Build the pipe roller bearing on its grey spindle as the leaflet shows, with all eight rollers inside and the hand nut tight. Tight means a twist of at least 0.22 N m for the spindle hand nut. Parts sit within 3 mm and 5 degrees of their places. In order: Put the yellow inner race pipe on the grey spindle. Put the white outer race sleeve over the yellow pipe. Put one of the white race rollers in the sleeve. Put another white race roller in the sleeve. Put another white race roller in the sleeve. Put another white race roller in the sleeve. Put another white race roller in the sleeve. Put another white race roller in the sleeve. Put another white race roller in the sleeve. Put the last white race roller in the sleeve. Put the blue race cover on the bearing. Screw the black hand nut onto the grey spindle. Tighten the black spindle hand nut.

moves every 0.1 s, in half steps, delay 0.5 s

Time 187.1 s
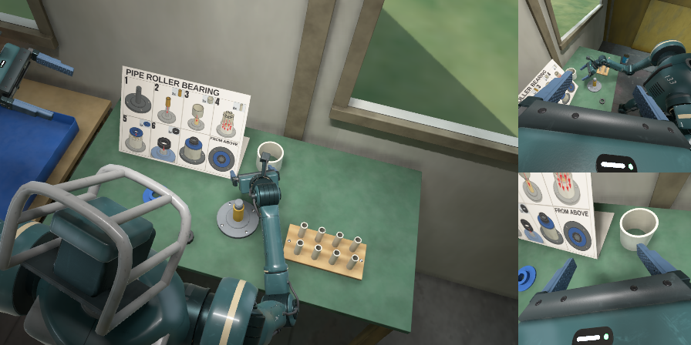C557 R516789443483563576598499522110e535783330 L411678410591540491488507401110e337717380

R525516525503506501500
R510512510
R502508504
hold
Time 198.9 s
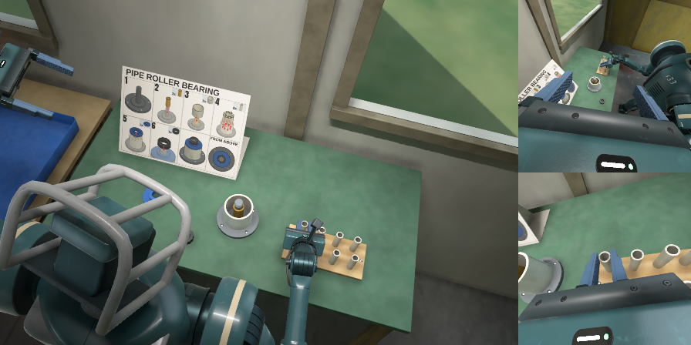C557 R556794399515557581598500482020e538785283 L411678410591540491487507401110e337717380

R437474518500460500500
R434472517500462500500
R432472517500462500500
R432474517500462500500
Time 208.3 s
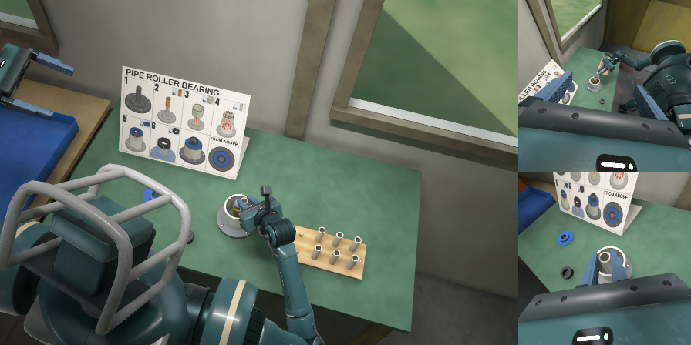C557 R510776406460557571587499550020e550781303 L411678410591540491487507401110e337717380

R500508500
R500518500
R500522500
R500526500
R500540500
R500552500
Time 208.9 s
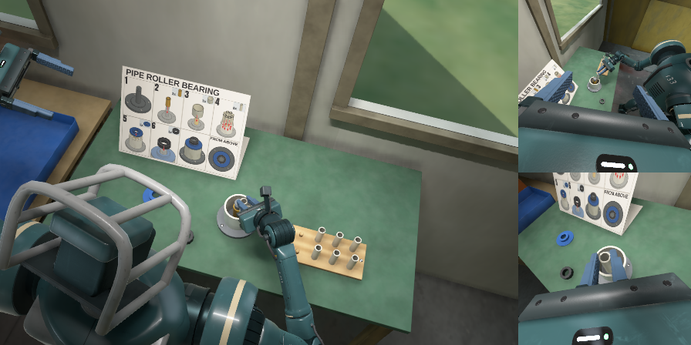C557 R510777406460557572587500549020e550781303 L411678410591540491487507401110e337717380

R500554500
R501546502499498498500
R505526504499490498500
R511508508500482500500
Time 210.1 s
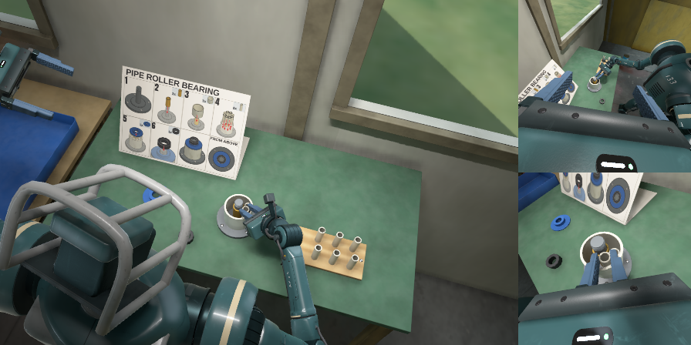C557 R512793408448557563577500563020e552779301 L411678410591540491488507401110e337717380

R500500500500500500510
R500500500500500500508
hold
hold
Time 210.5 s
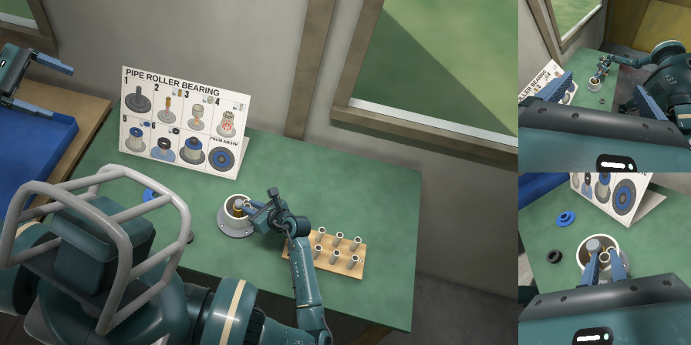C557 R513793410442557558570500571020e554778306 L411678410591540491488507401110e337717380

R501498497
R512482489
R529468478500502500506
R544472476500514500500
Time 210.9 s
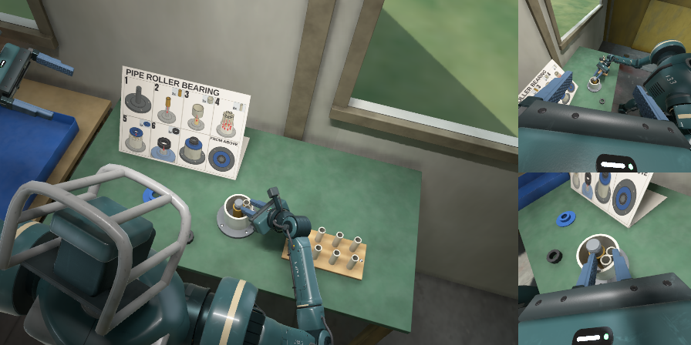C557 R513793410442557558570500571028e554778306 L411678410591540491487507401110e337717380

R556484481500528500500
R562494485500534500500
R565498485500536500500
R566502487500538500500e490504456
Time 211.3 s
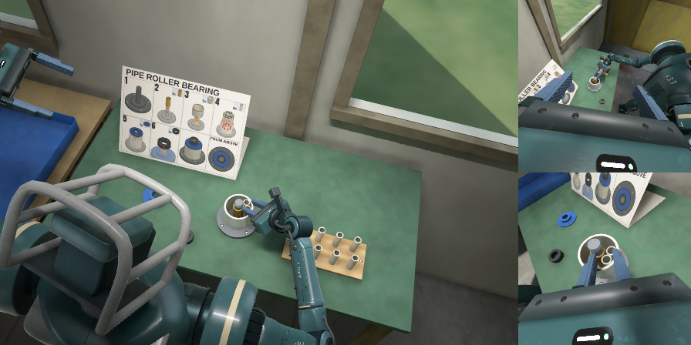C557 R515790409442557558570500571028e555777305 L411678410591540491487507401110e337717380

R566502487500538500500
R565502485500538500500
R567502484500538500500
R567502484500538500500
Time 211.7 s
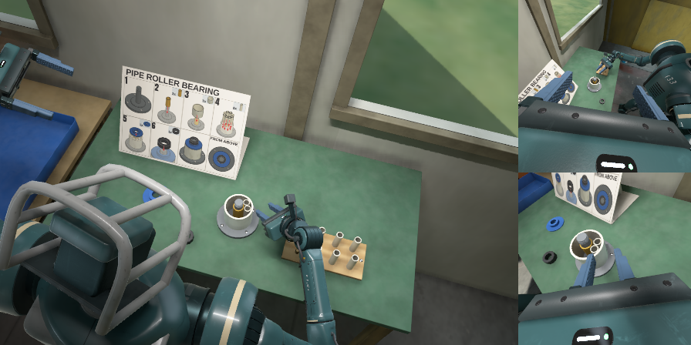C557 R525787405453557567581500558034e559774296 L411678410591540491487507401110e337717380

R567502484500538500500
R572502482500538500500
R575504480500536500500
R574508481500536500500
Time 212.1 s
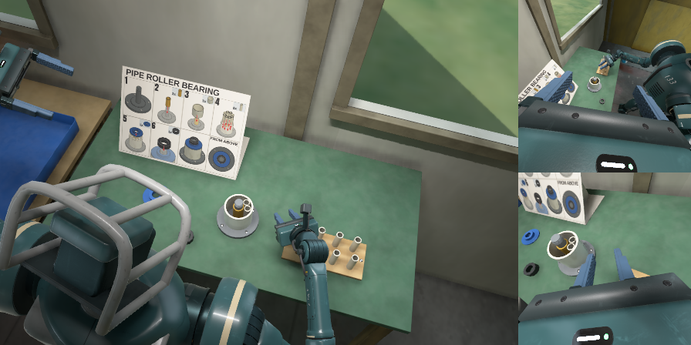C557 R541787401476557578596500530034e556775287 L411678410591540491487507401110e337717380

R566510483500536500500
R547510486500532500500
R527510492500524500500
R514508497
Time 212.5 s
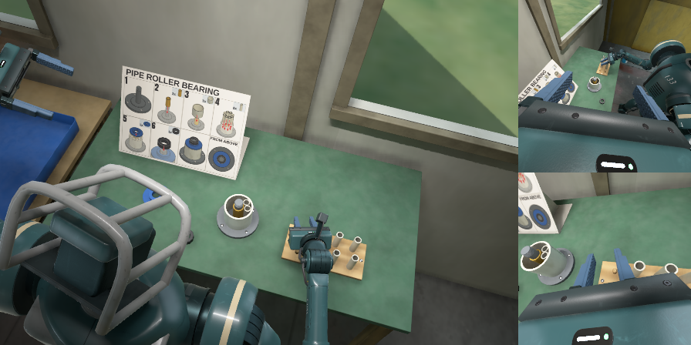C557 R556788397499557582600500502034e551777281 L411678410591540491487507401110e337717380

R506508499
hold
hold
R500502500
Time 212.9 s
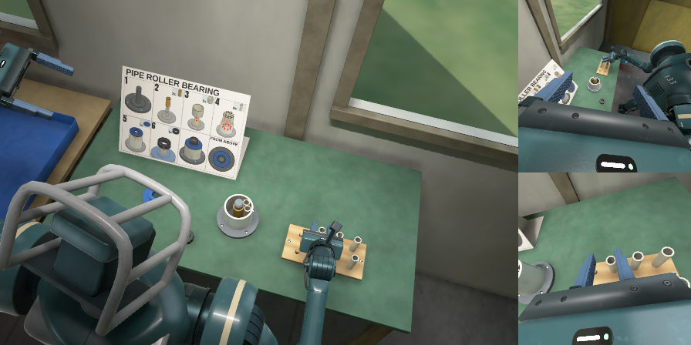C557 R568790394518557580597500478034e545781280 L411678410591540491487507401110e337717380

hold
hold
hold
R500514504
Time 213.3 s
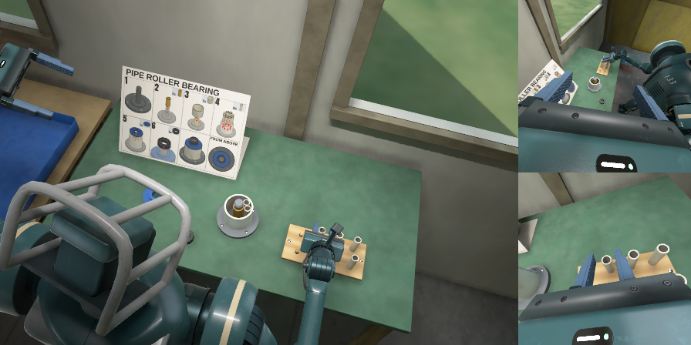C557 R570791394521557579597500475034e542782280 L411678410591540491487507401110e337717380

R500528509498502501500
R502530508
R501524506
R499516503
hold
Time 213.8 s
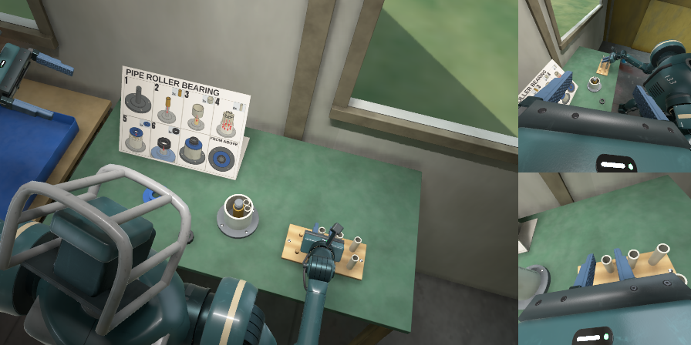C557 R570791394521557579597500475034e542782280 L411678410591540491487507401110e337717380

hold
R502500499500500500480
hold
hold
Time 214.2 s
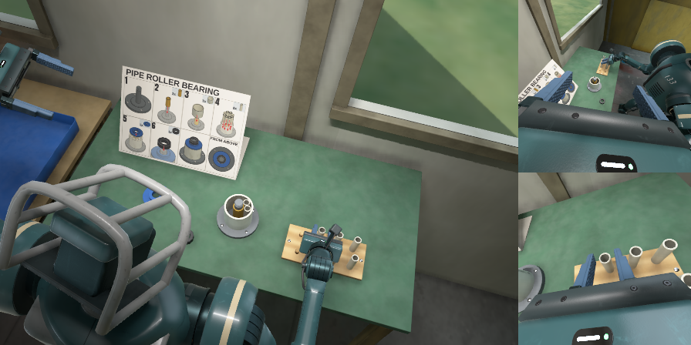C557 R570797395521558579597500474034e541783281 L411678410591540491488507401110e337717380

hold
hold
hold
R500500500500500500493
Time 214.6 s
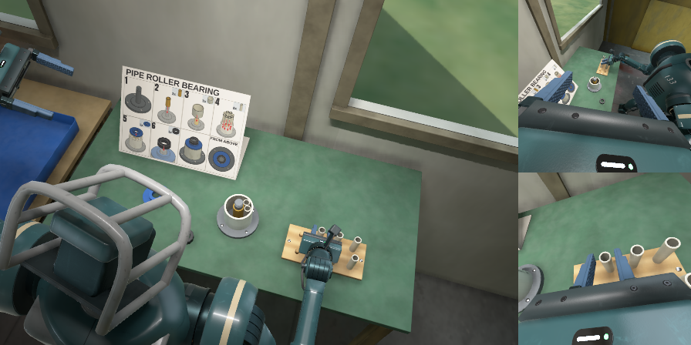C557 R570798395521558579597500474033e540784281 L411678410591540491487507401110e337717380

R500500500500500500504
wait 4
R498474501
R492448502500498500500
R461444508500486500500
R428454514500472500500
R408460518500464500500
R400466518500462500500
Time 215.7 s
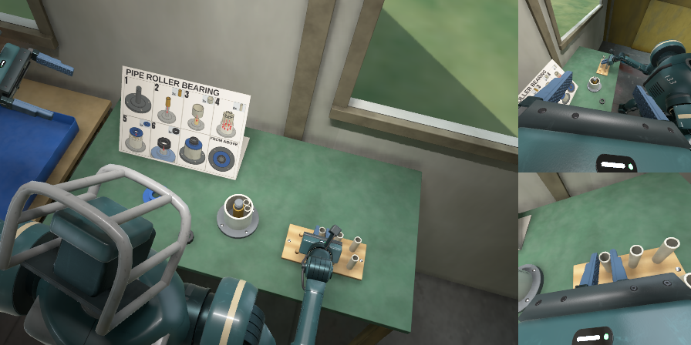C557 R570798395521558579597500474021e540784281 L411678410591540491487507401110e337717380

R396470518500462500500
R398470517500462500500
R398470517501464502500
R396472518500464500500
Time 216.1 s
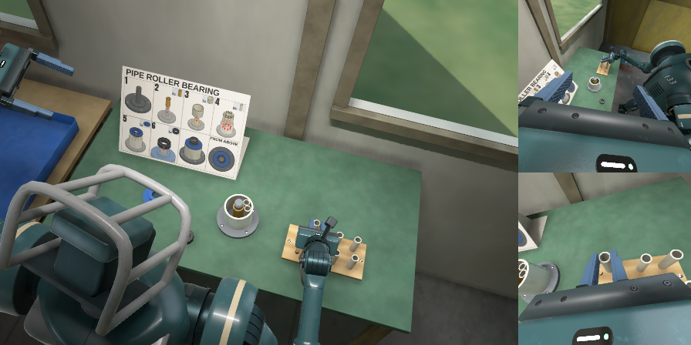C557 R562787397513558581599500484021e545782283 L411678410591540491487507401110e337717380

R396474518500464500500
R401480515500462500500
R419492510501466502500
R440502507501474502500
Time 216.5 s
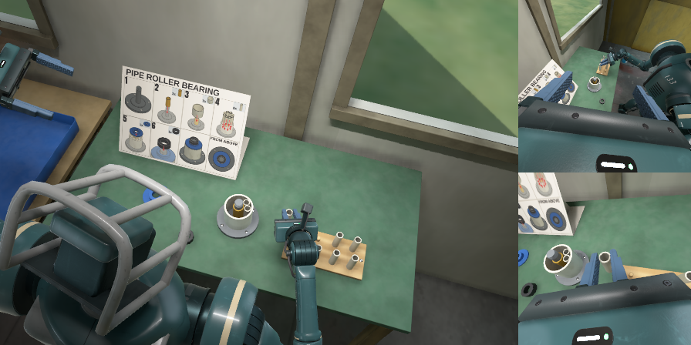C557 R540780401490558581599500512021e550780288 L411678410591540491488507401110e337717380

R464508506500486500500
R483510502500494500500
R494508501
hold
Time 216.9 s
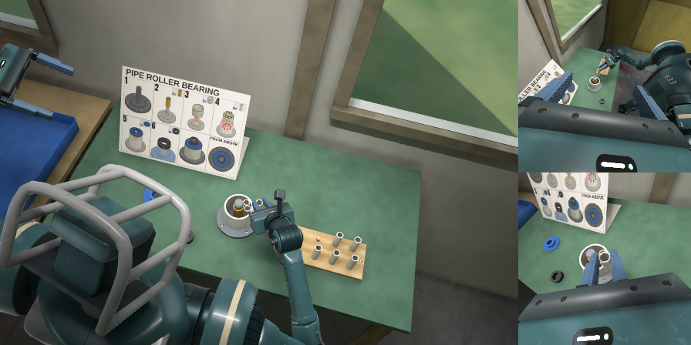C557 R518775405469558575592500538021e552779300 L411678410591540491488507401110e337717380

hold
R502502499
hold
hold
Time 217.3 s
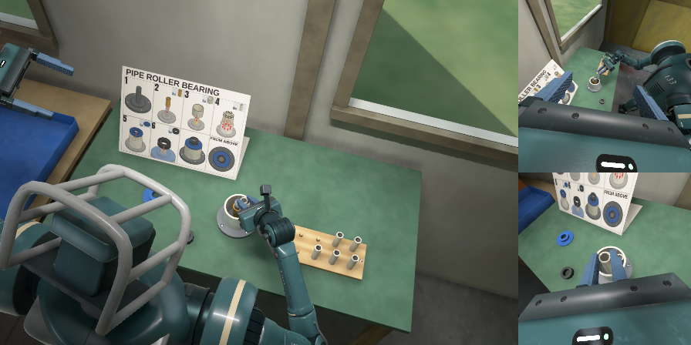C557 R509776406460558571587500549021e552780304 L411678410591540491487507401110e337717380

hold
R501508502
R503518501
R502522499
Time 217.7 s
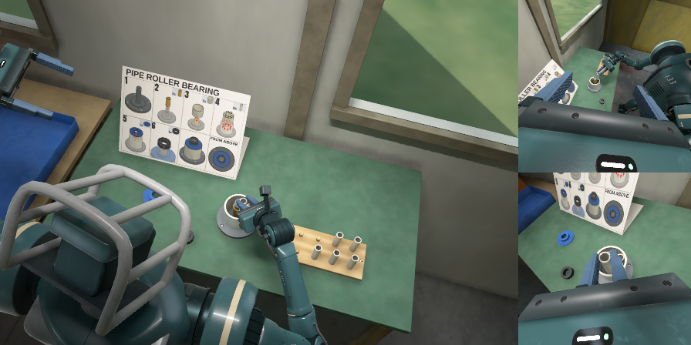C557 R509777406459558571587500550021e552780304 L411678410591540491487507401110e337717380

R500526500
R500540500
R500552500
R500552500
R501546502
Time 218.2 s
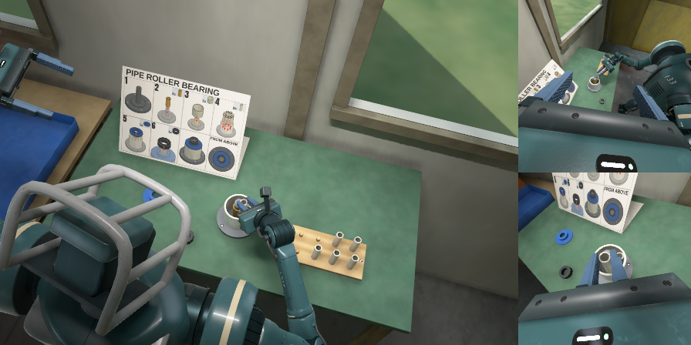C557 R510779406459558571587500550021e551780303 L411678410591540491487507401110e337717380

R505526504499490498500
R509508509499480498500
R514500513500474500500
R513500516500472500500
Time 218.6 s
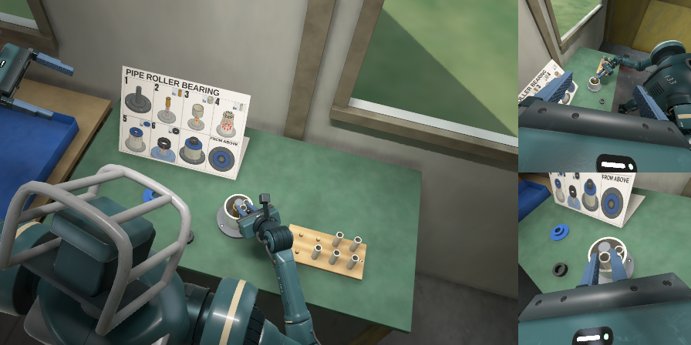C557 R509788406459558571587500550021e550781299 L411678410591540491487507401110e337717380

R510498518502472499500
R507498517502476499500
R503500510500486500500
hold
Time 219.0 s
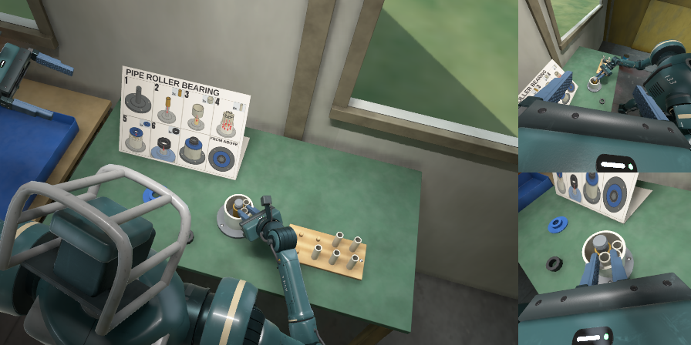C557 R511793407453558566582500558021e552780299 L411677410591540491488507401110e337717380

hold
hold
hold
R500500500500500500510
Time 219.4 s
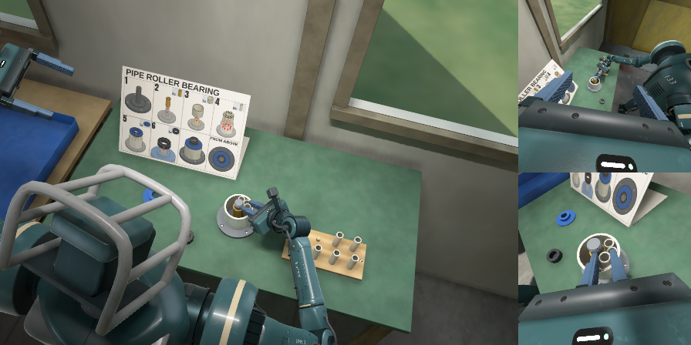C557 R513793410441558557569499572021e557776306 L411678410591540491488507401110e337717380

R500500500500500500508
hold
hold
R508490493
R521472480
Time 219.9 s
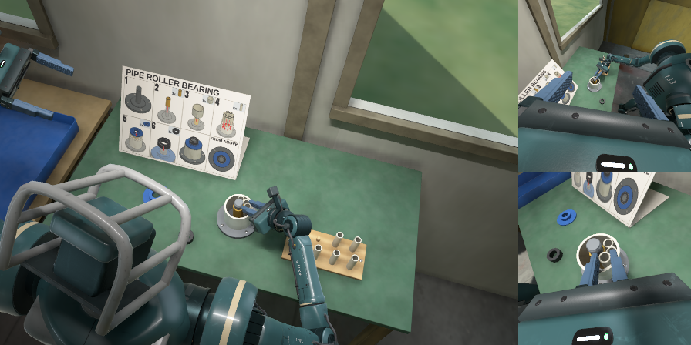C557 R513793410441558556569500572021e557776307 L411678410591540491488507401110e337717380

R537466471500508500505e519486464
R547476470500522500500
R555492470500534500500
R559498470500538500500
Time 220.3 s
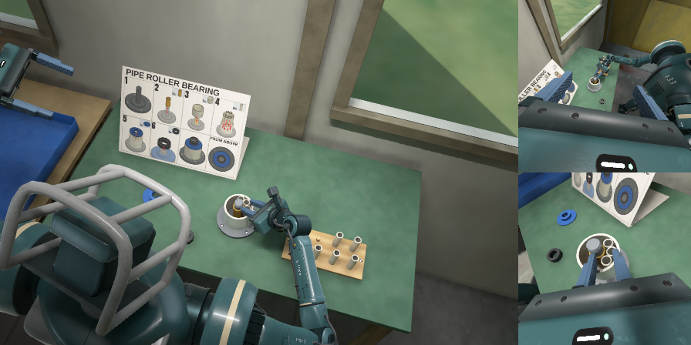C557 R513793410441558556569500573029e557776307 L411678410591540491487507401110e337717380

R561502469501538502500
R561502469501538502500
R560502468500538500500
R560502468500538500500
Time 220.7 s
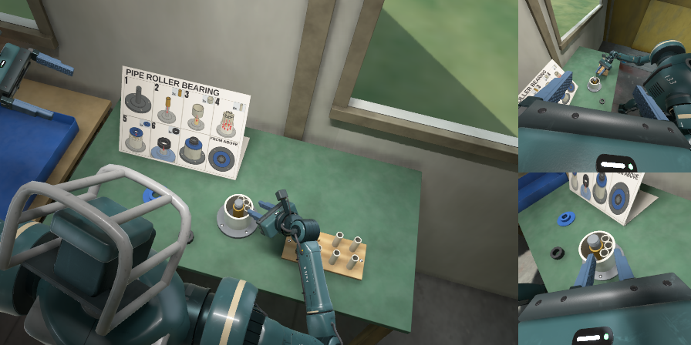C557 R520787405446558561574500567034e560773300 L411678410591540491487507401110e337717380

R560502468500540500500
R562504467500540500500
R563504466500538500500
R566504462500538500500
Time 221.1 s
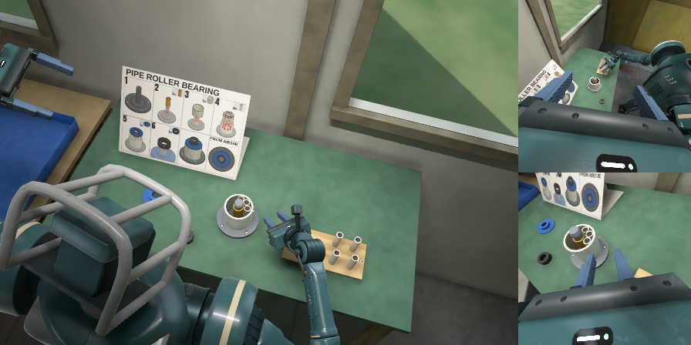C557 R533787398465557574590500543034e560771285 L411677410591540491487507401110e337717380

R566504462500538500500
R566508462500538500500
R557510467498536501500
R538510477498528501500
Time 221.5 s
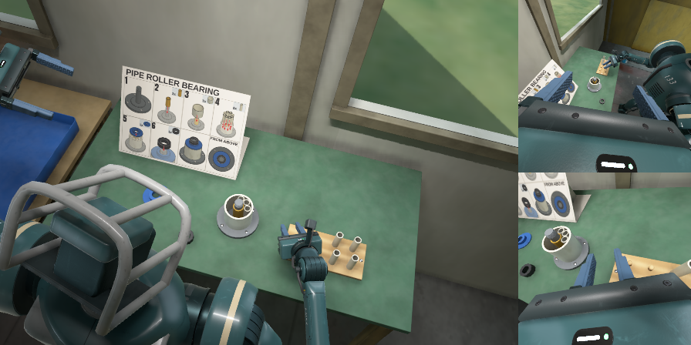C557 R546788391487557581599500516034e553773273 L411678410591540491487507401110e337717380

R521510489500518500500
R509510495499510498500
R504508498
R500504500500500500500
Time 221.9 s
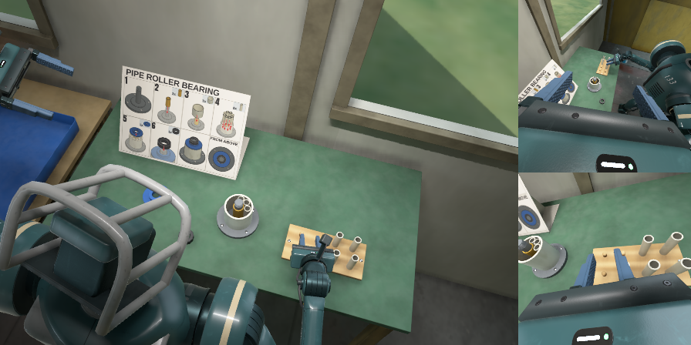C557 R560789383510557581599500487034e543776266 L411678410591540491487507401110e337717380

hold
hold
hold
R502514504
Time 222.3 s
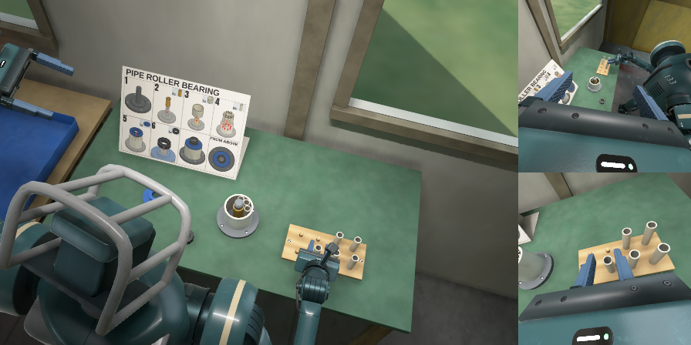C557 R566791379523558579596500472034e536779266 L411678410591540491487507401110e337717380

R502526508
R502530508
R501524506
R501514502
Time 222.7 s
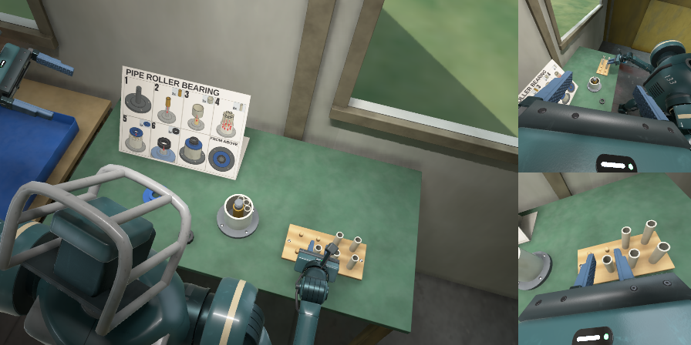C557 R566791379523558579596500472034e536779266 L411678410591540491487507401110e337717380

hold
hold
R500500500500500500481
hold
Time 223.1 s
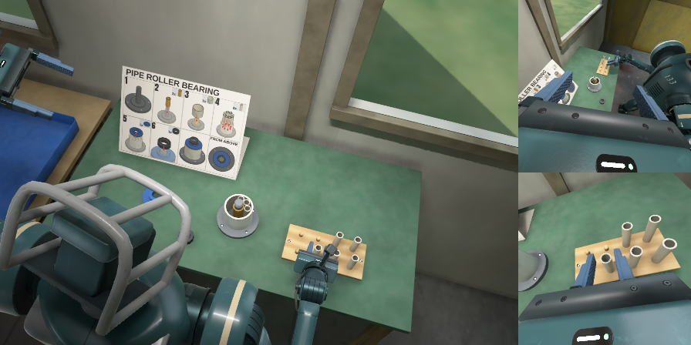C557 R566796381522558578596500472034e535780267 L411678410591540491488507401110e337717380

hold
hold
hold
hold
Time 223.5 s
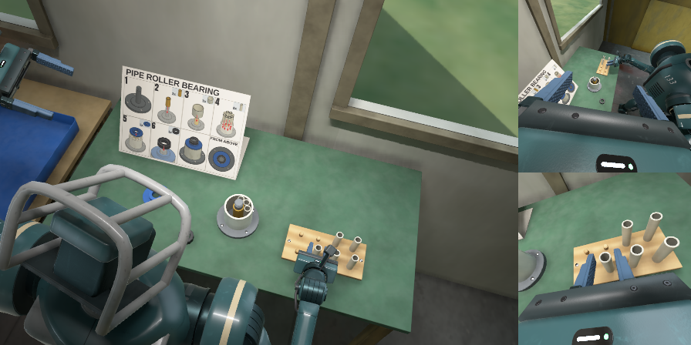C557 R566797381523558579596500472034e534781267 L411678410591540491487507401110e337717380

R498474501500500500493
R491448505500498500504
R464444517500486500500
R435452531500472500500
R416462539500464500500
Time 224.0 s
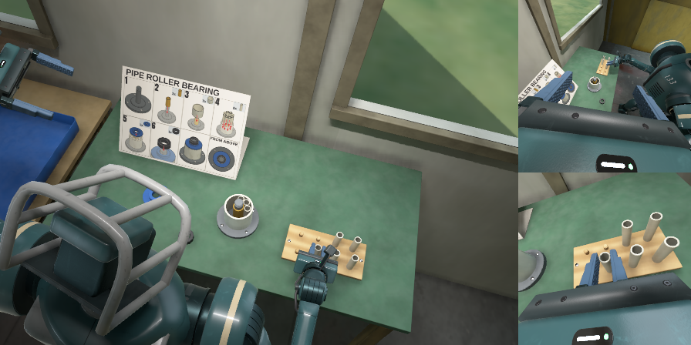C557 R566797381523558579596500472021e534781267 L411678410591540491487507401110e337717380

R408468541500462500500e547488536
R406472540500462500500
R404472541500462500500
R402470542501462502500
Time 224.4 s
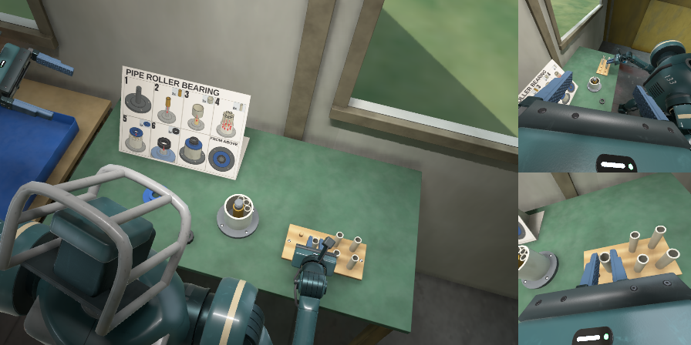C557 R561788383517558580598500479021e538780269 L411678410591540491487507401110e337717380

R404470541501462502500
R404474541500462500500
R407480539500462500500
R423490530501466502500
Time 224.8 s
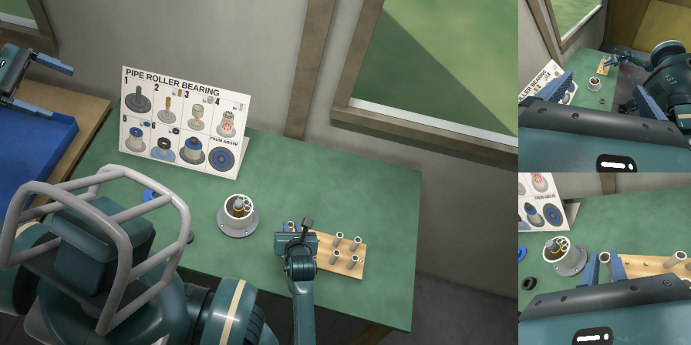C557 R541781392495558581600500507021e547778277 L411678410591540491487507401110e337717380

R442500522501472502500
R465508515500484500500
R483510507500494500500
R495508503
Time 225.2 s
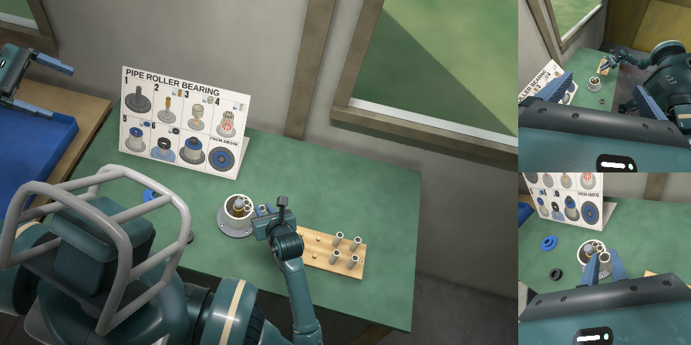C557 R520775401473558577594499534021e553778293 L411678410591540491488507401110e337717380

hold
R500502500
hold
hold
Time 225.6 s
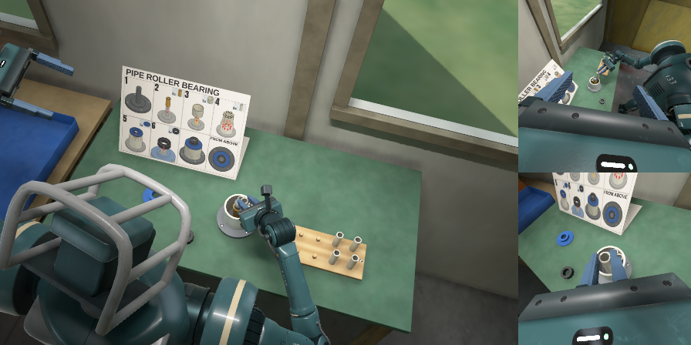C557 R510776406460558571587500549021e554778303 L411678410591540491488507401110e337717380

hold
R502508499
R502518499
R500524500
R500526500
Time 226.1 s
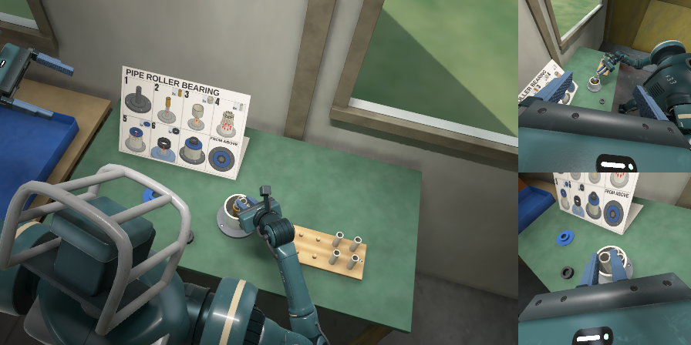C557 R509777406460558571587500550021e553779303 L411678410591540491487507401110e337717380

R501540502
R501554502
R501554502
R501544502500498500500
R505526504500492500500
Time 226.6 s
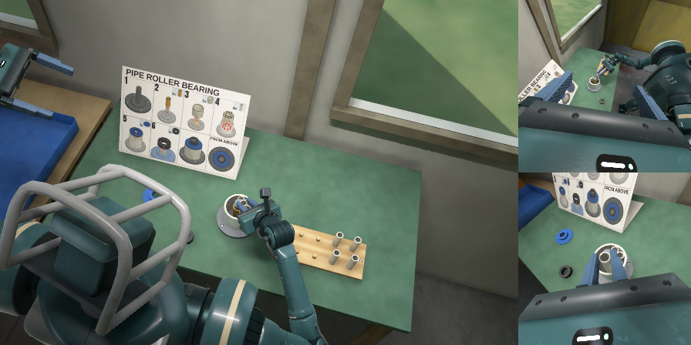C557 R509780405459558571587500550021e552779302 L411678410591540491487507401110e337717380

R509510509500482500500
R514500513500476500500
R514498517502472499500
R510498518502474499500
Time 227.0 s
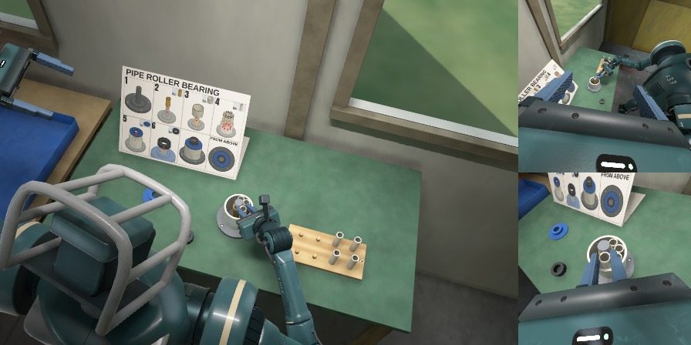C557 R509790406459558571587500550021e550781298 L411678410591540491487507401110e337717380

R506498515500478500500
R502498508500488500500
hold
R500500500
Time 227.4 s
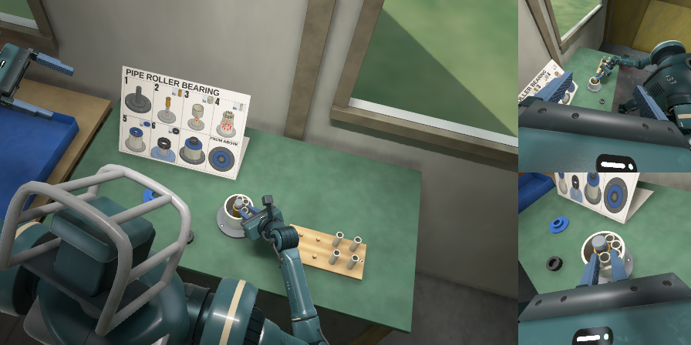C557 R511793407451558566581500559021e554778300 L411677410591540491487507401110e337717380

R500500500500500500500
R500500500500500500510
R500500500500500500508
hold
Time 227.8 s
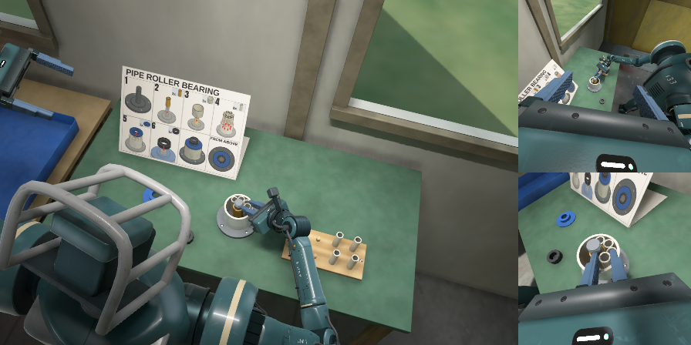C557 R513793410442557558570500571021e558775306 L411678410591540491488507401110e337717380

hold
R504498498
R514482488
R527468479500502500505e516488480
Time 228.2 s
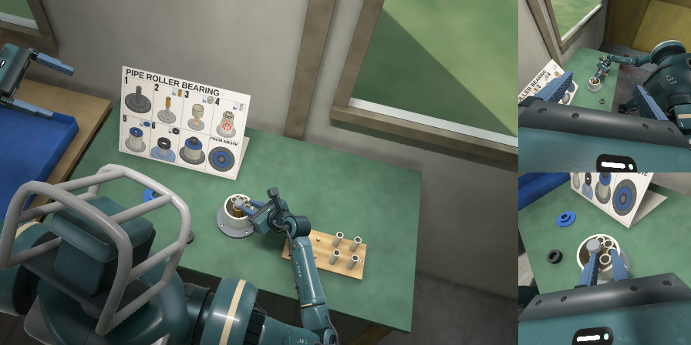C557 R513793410442557558570500571028e558775306 L411678410591540491488507401110e337717380

R547472477500514500500
R560484481500526500500
R568494483500534500500
R571500484500538500500
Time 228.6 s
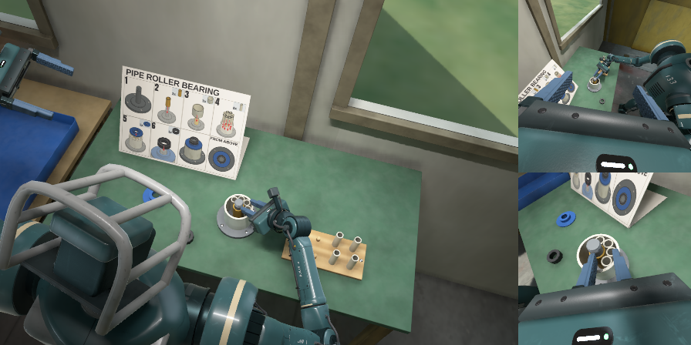C557 R513792410442557558570500571029e558775306 L411678410591540491488507401110e337717380

R571502484500538500500
R574502485500538500500
R574502485500536500500
R573502483500536500500
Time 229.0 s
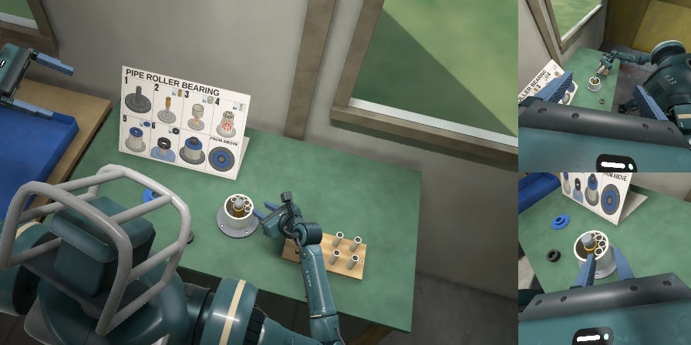C557 R524787405450557565579500561034e561772298 L411678410591540491487507401110e337717380

R573502483500538500500
R573502483500538500500
R573502483500538500500
R574502481500538500500
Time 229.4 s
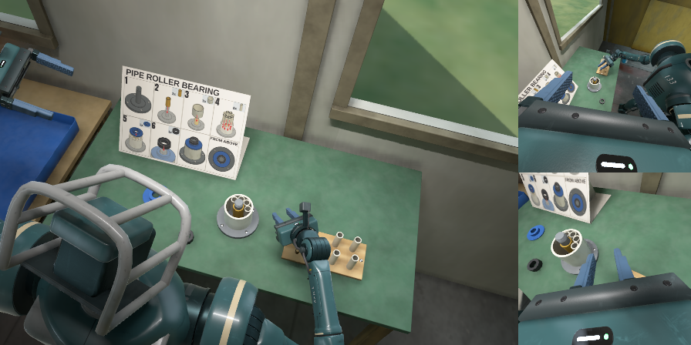C557 R538787402468557575592500539034e562770287 L411677410591540491487507401110e337717380

R577502479500538500500
R579504478500538500500
R582506479500538500500
R575508480498536501500
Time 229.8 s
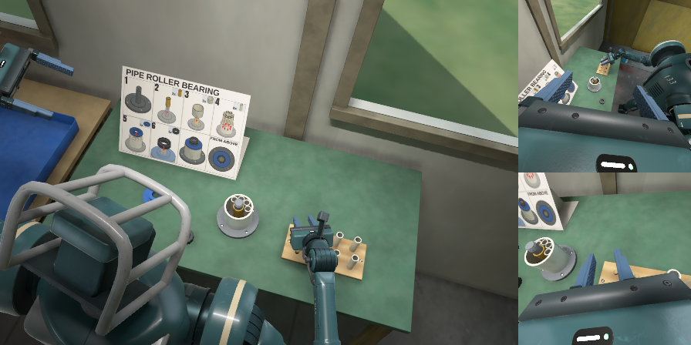C557 R556788398492557582600500509034e558771280 L411678410591540491487507401110e337717380

R555510484500530500500
R531510490500522500500
R514508497500512500500
R506508499
